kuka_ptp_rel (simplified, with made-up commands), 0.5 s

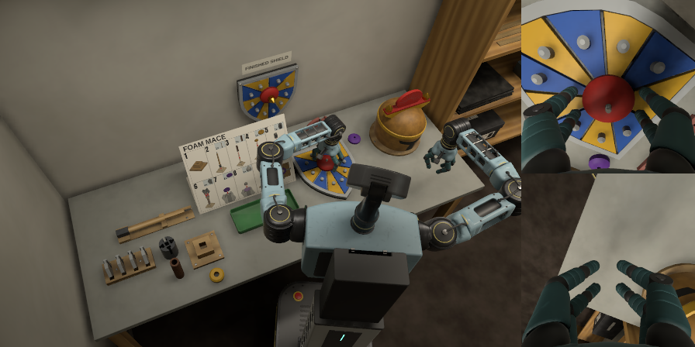R joints 110 67 -112 96 97 -85 -28, 482 -361 135, 0 0 -100, 56 83 0, 22, tips 19 -19 131, 19 19 131, -19 19 131, -19 -19 131. L joints 82 16 -92 70 -95 83 112, 537 52 45, -1 0 -100, 54 84 0, 82, tips 19 49 131, 19 -49 132, -19 -49 131, -19 48 131. Torso joints 615. Base. Camera -535 237 1515, 56 5 -83, 8 -100 0

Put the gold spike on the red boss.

R: PTP_REL {A1 -0.02, A2 -0.01, A3 0.00, A4 -0.08, A5 0.02, A6 0.01, A7 -0.06}
R: GRIP(21.6)
L: PTP_REL {A1 5.50, A2 -6.39, A3 3.40, A4 9.67, A5 3.65, A6 6.57, A7 6.57}
L: GRIP(57.2)
L: SET_thumb({thumb_x 0.0, thumb_y -14.1, thumb_z 0.0})
L: SET_index({index_x 0.0, index_y 13.4, index_z 0.1})
L: SET_middle({middle_x 0.0, middle_y 13.7, middle_z 0.1})
L: SET_ring({ring_x 0.0, ring_y -13.4, ring_z 0.1})
